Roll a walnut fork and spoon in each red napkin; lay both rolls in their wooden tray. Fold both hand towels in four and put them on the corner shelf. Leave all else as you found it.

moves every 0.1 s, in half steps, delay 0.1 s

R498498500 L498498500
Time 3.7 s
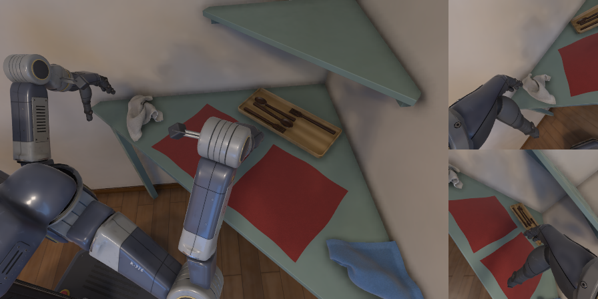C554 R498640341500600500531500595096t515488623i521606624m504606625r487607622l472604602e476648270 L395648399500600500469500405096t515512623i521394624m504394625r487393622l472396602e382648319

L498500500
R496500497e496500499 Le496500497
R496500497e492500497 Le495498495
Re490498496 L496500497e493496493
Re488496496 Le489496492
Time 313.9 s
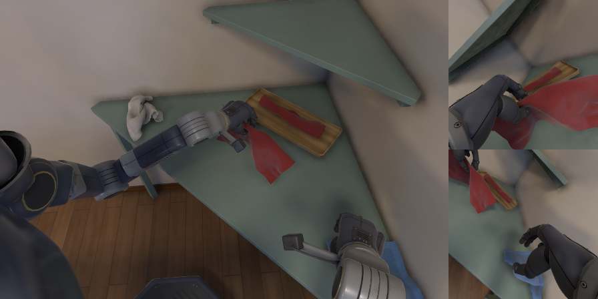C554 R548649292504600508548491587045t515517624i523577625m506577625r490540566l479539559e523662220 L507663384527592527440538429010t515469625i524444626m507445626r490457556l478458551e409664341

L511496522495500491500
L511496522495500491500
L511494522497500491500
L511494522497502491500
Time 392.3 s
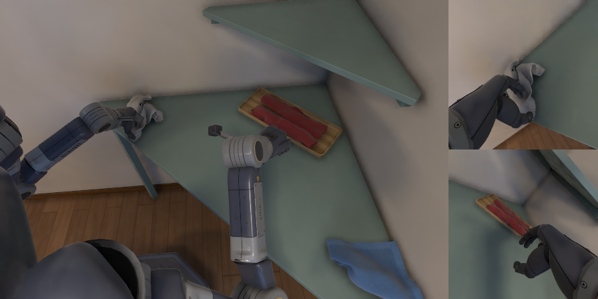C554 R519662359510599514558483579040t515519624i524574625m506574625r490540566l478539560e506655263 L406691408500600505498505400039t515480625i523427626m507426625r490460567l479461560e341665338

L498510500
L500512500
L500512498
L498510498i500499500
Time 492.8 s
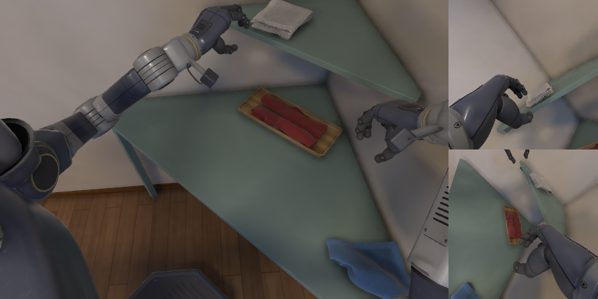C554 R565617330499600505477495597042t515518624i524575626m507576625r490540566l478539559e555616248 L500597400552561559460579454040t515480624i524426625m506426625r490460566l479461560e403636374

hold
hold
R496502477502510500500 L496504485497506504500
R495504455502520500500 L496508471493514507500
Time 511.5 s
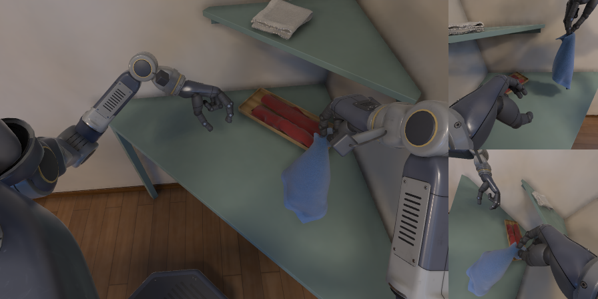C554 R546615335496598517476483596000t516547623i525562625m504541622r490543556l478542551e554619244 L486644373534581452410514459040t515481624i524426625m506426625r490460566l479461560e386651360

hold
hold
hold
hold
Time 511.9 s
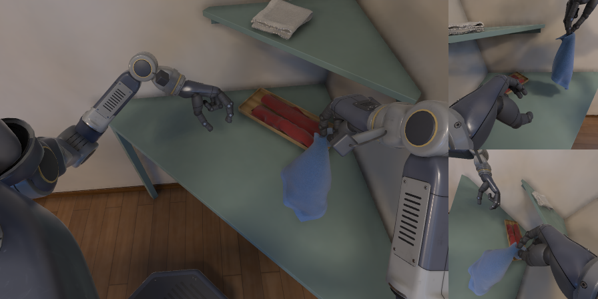C554 R546615335496598517476483596000t516547623i525562625m504541622r490543556l478542551e554619244 L486644373534581452410514459040t515480624i524426625m506426625r490460566l479461560e386651360

hold
hold
hold
hold
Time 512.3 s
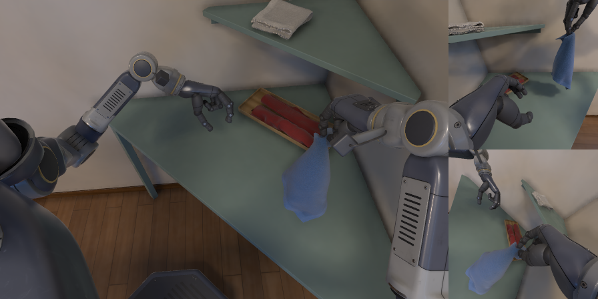C554 R546615335496598517476483596000t516547623i525562625m504541622r490543556l478542551e554619244 L486644373534581452410514459040t515481624i524426625m506426625r490460566l479461560e386651360

hold
hold
hold
hold
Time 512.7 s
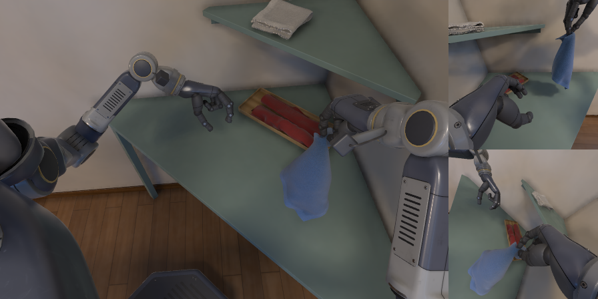C554 R546615335496598517476483596000t516547623i525562625m504541622r490543556l478542551e554619244 L486644373534581452410514459040t515480624i524426625m506426625r490460566l479461560e386651360

hold
hold
hold
hold
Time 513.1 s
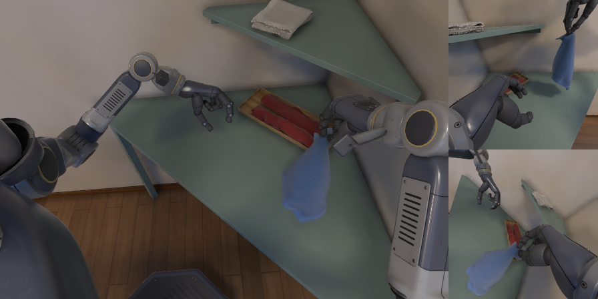C554 R546615335496598517476483596000t516547623i525562625m504541622r490543556l478542551e554619244 L486644373534581452410514459040t515481624i524426625m506426625r490460566l479461560e386651360

hold
hold
hold
hold
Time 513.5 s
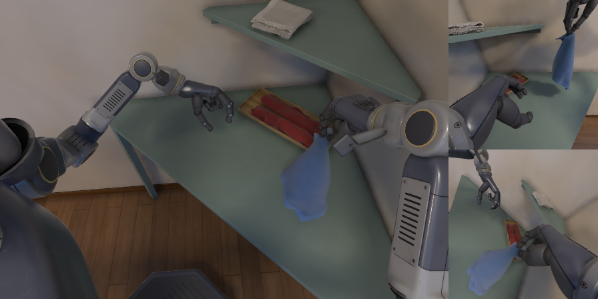C554 R546615335496598517476483596000t516547623i525562625m504541622r490543556l478542551e554619244 L486644373534581452410514459040t515480624i524426625m506426625r490460566l479461560e386651360

hold
hold
R494498501500492500500 L502504502496498499500
R491496505502484502500 L505508507492496499500
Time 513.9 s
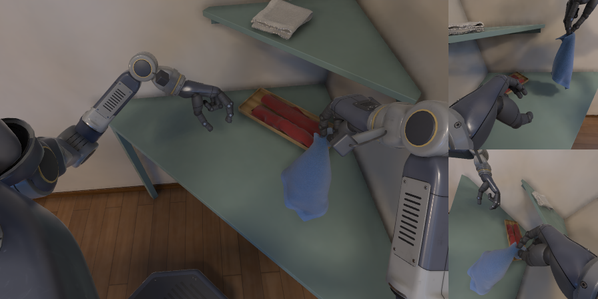C554 R546615335496598517476483596000t516547623i525562625m504541622r490543556l478542551e554619244 L486644373534581452410514459040t515480624i524426625m506426625r490460566l479461560e386651360

R489496508502482502500 L507510509490494498500
R489498508502482500500 L505510509490494496500
R489496506502482500500 L505510507492494497500
R489494506502482502500 L505508507492494497500
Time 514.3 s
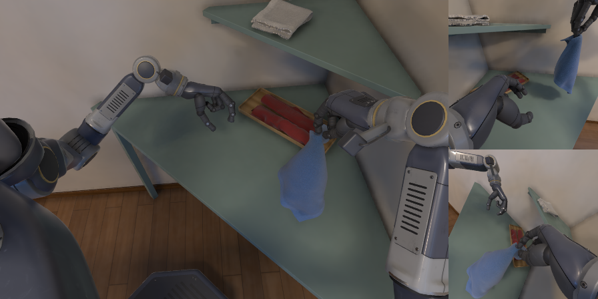C554 R544614336493598517464481592000t516547623i525562625m504541622r490543556l478542551e554619247 L487647375537577448412513455040t515480624i524426625m506426625r490460566l479461560e387653359

R489496506502482502500 L505508507490496496500
R489496506504482501500 L505510509490496498500
R491496507504482501500 L507510507490494498500
R491496507502482502500 L505510507490494496500
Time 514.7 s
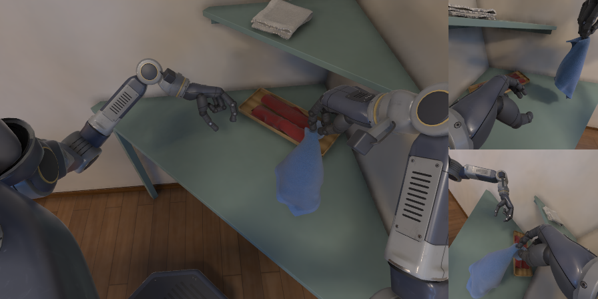C554 R541613338489598518451479585000t516548623i525562625m504541621r490543556l478542551e553619251 L489649377541572444414511451040t515480624i524426625m506426625r490460566l479461560e388654358

R489496506502482502500 L505510507490494496500
R489496506502482500500 L505510507490494498500
R489496506502482500500 L505510507490494498500
R489496508502482500500 L507508507492494497500e500500500
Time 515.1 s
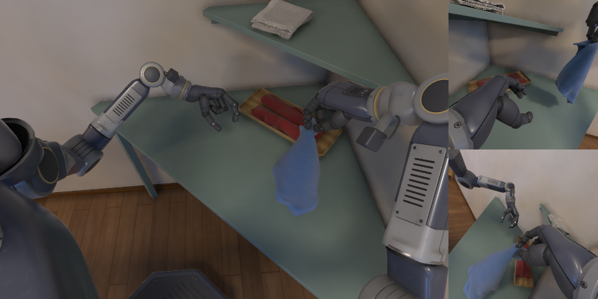C554 R539613340485597517441477578000t516548623i525562625m504541621r490543556l478542551e553618256 L491651379545567441416509446040t515481624i524426625m506426625r490460566l479461560e389656356

R489496508502482502500 L507508507492494497500
R489496506502482502500 L505510509490494498500
R489496506502482500500 L505510507490494498500
R491496507502482500500e497484518 L505510507490494496500
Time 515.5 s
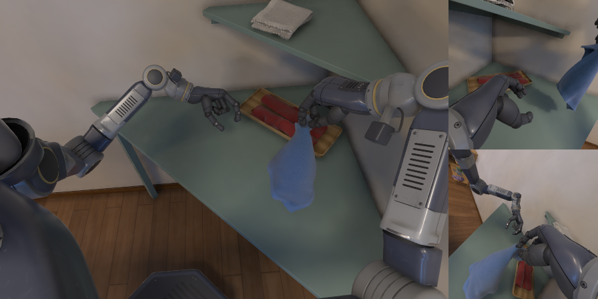C554 R537612342482597516430476567000t516548623i525562625m504541621r490543556l478542551e552617260 L493653381549562438419506442040t515481624i524426625m506426625r490460566l479461560e389656355

R489496506502482502500 L505510507490496496500
R489496506502482502500 L505510507490496498500
R489496508502482500500 L507510507492494499500
R491496507502482500500 L507508507492494497500
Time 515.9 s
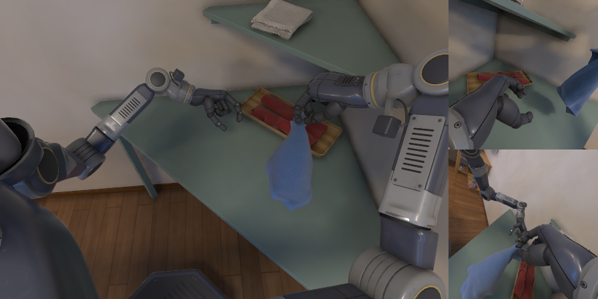C554 R535612344479597515423474558000t516548622i525562625m504541621r490543556l478542551e551614265 L494655383552556436421503439040t515481624i524426625m506426625r490460566l479461560e390657354

R489496506502482502500 L505508507490494496500
R489496504502484502500 L505508507490494496500
R493496503502490500500
hold
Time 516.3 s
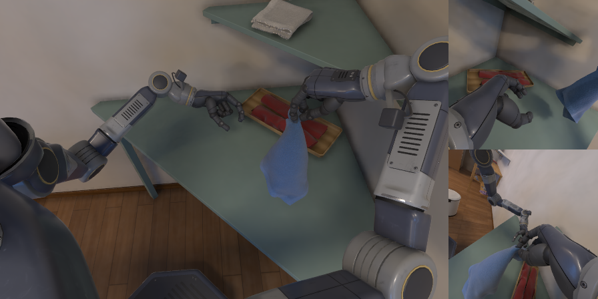C554 R533611346476596513416472547000t516548622i525562625m504541621r490543556l478542551e549611270 L496657385556551434424500435040t515481624i524426625m506426625r490460566l479461560e391659353

hold
L498500498
hold
hold
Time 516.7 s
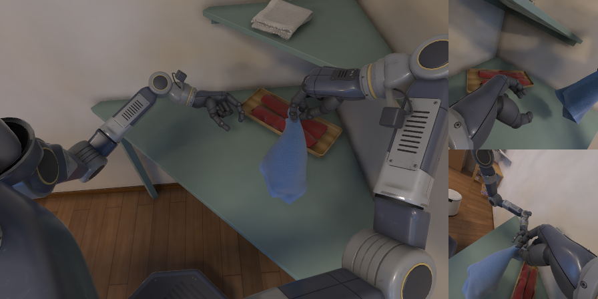C554 R533611346476596513415472545000t516548622i525562625m504541621r490543556l478542551e549611271 L496658385556550434424500435040t515480624i524426625m506426625r490460566l479461560e391659353

R498500498
hold
hold
R501500496
